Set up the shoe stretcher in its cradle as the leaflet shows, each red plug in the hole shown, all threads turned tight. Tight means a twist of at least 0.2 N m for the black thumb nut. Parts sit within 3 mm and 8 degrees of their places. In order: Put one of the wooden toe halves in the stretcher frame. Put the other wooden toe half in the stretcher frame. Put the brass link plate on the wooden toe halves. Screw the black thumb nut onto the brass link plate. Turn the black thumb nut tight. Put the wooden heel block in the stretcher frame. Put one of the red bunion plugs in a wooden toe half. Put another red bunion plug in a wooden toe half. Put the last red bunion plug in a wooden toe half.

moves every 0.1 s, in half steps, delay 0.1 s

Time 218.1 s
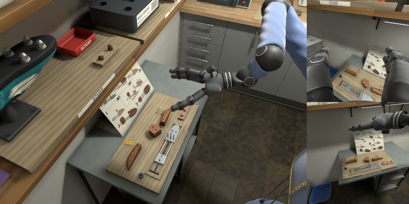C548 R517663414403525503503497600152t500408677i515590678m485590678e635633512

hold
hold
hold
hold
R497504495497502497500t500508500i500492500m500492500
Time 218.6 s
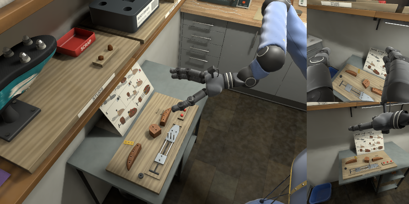C548 R517663413403525503502496600152t500408677i515590678m485590678e635632511

R494510492491502494500t500512500i500488500m500488500
R486522491484506490500t500511500i500489500m500489500
R479534493478508487500t500509499i500490499m500490499e479508491
R472546489473512482500t500507500i500489500m500489500e487486485
R467550490468514478500t500506500i500489500m500489500e485482478
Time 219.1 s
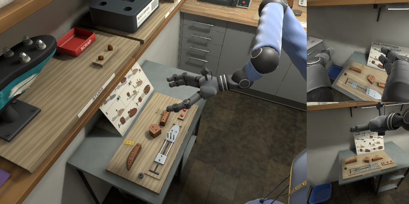C548 R513670412406534504508510599129t500423677i515574678m485574678e631633509

R467552490468516478500t500506500i500488500m500488500e471500481
R467554490468518478500t500507500i500489500m500489500
R465554492470520479500t500507500i500489500m500489500e462510479
R465554490470520479500t500508500i500488500m500488500e474488469
R468552489472522479500t500509500i500488500m500488500e472492471
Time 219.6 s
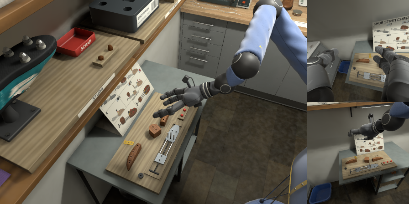C548 R503686411416554506529536589102t500433677i515557678m485557678e622631502

R470550489472524479500t500509500i500488500m500488500e459512474
R467556492472524479500t500509500i500488500m500488500e452524477
R465556492474526480500t500509500i500488500m500488500e460508468
R465554490476526480500t500509500i500495500m500495500e464494459
R468552489478528481500t500511500i500495500m500495500e458506462
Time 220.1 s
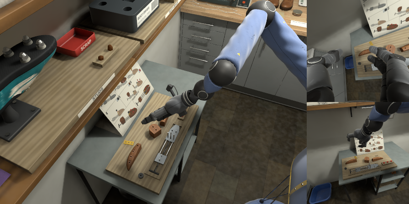C548 R494702409430571508557548567070t500447677i515539678m485539678e612631493

R467552490478530479500t500511500i500496500m500496500e447524463
R465556492480530479500t500512500e452516458
R463554492482532481500t500503499i500496499m500496499e458500449
R465554490482532481500t500512497i500489497m500489497e460494442
R467554490484532482500t500503499i500498499m500498499e458500441
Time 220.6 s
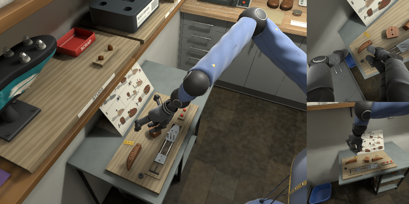C548 R484718407449585510582545536052t500460677i515534678m485534678e600632480

R467552492486534482500t500510498i500495499m500495499e453516444
R465554492486536480500t500498501i500505501m500505501e451516435
R463556492488536481500e448522431
R463554490489536483500i500505501m500505501e447528428
R465556490492536482500e448528420
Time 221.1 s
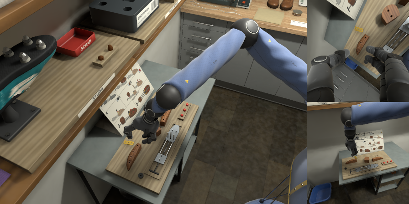C548 R475734405469594512595531501046t500465676i515533677m485533677e588634462

R467554492494536482500e445538418
R467554492496536483500e446544414
R469550493497532485500e451542411
R473540492499528487500e457544418
R483528494500520492500
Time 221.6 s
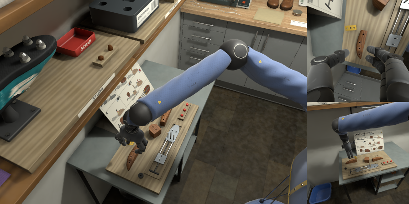C548 R466750404490599513594514468048t500464676i515534678m485534678e574642439

R491516496501512496500
R496510499
R500510500502502500500
R502508498
R503504497
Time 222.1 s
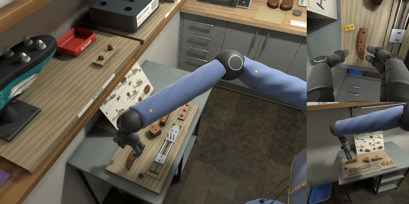C548 R464755403495599514591511460048t500464676i515534678m485534678e570649431

R502500498
hold
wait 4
R503496497
R503494495
hold
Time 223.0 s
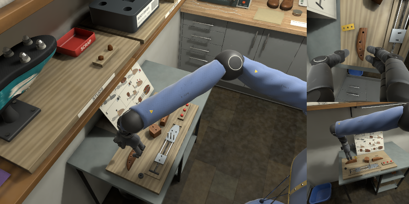C548 R464755403494599514591511460048t500464676i515534678m485534678e570649431

hold
hold
R504504501
R505510503
R507516506500502500500
R509524506
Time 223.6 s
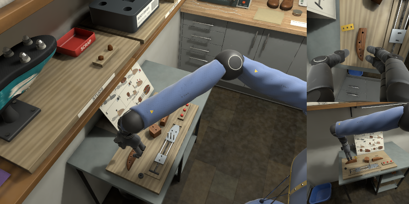C548 R465756403494599514591511460048t500464676i515534678m485534678e570649432

R509534506
R509538506500502500500
R507538504
R504536501
R502532498
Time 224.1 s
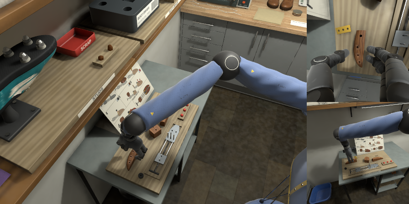C548 R466766405495599514590511458048t500464676i515534678m485534678e569654436

R502526498t500503500i500497500m500497500
R502516498t500511500i500489500m500489500
R502508498i500489500m500489500
R500502498t500511500i500489500m500489500
R500500498t500501500i500501500m500501500
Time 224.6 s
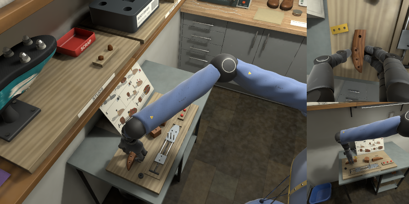C548 R467772406495599514590511458034t500471676i515527678m485527678e568658438

Rt500506497i500496498m500495498
Rt500513495i500491496m500490496
Rt500518494i500486496m500486496
R503492497t500517494i500487496
R503484497
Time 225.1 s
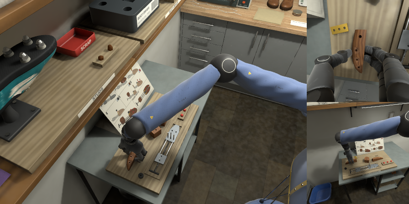C548 R466772406495599514590511458031t500473676i515526677m485527678e568658438

R502472498
R504460501500504502500
R513456505498518502500e509482506
R522458511495532503500e513472513
R535468518493550505500e519474533
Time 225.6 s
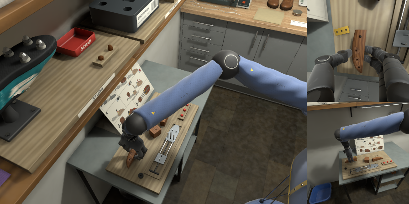C548 R468765406494599514588511453031t500473676i515526677m485527678e570653439

R546476525491564504500e526478549
R551484528489572504500e527486560
R551484528489576504500e527500570
R553486529489580504500e525514578
R555488529489582502500e527518578
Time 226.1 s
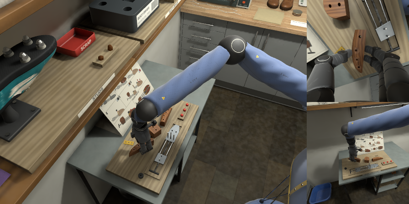C548 R479759413496600509544509411031t500473676i515526677m485527678e578646455

R555486529490580500500e533498563
R555486529490578498500e535484551
R555484527490580498500e538484550
R555484529490582498500e539490554
R554486531491582496500e538490550
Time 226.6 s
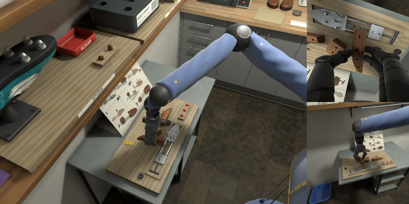C548 R494756422499600502469501405031t500473676i515526677m485527678e588644473

R554486531491582494500e540488548
R555486529492582492500e541490546
R555486529492580492500e541504555
R555484529494580492500e543502553
R556486531494582490500e547496548
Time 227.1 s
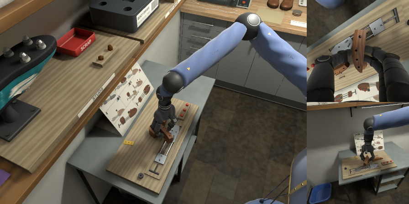C548 R509753430502600494411499454031t500473676i515526677m485527678e601641488

R555486529494582488500e544508549
R553490527494578488500e541524555
R544494522494566488500e534528549
R537498519496552489500e524526536
R523502509497534493500e513520524
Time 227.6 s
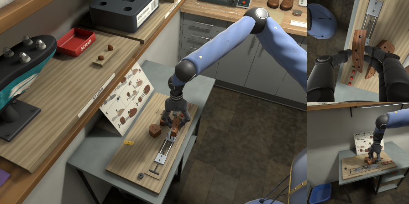C548 R524750439504599487404507526031t500473676i515526677m485527678e614643503

R511504505499518496500
R506506501
R502508498500502498500
R500508498
R500506498
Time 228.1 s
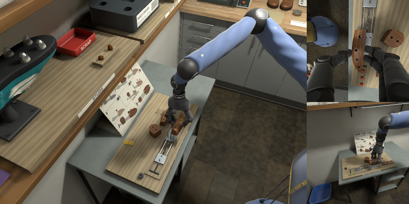C548 R527752441506599486410511542031t500473676i515526677m485527678e616646506

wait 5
R501498496
hold
hold
hold
hold
R500500498
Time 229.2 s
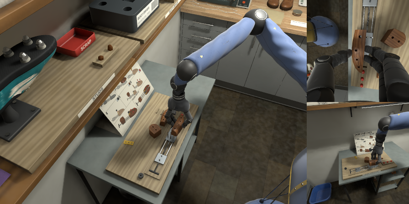C548 R527754440506599486410511542031t500473676i515526677m485527678e615647506

R498504500
R498504502500502498500
R498504500
R500506498t500516495m500486496
R500508498
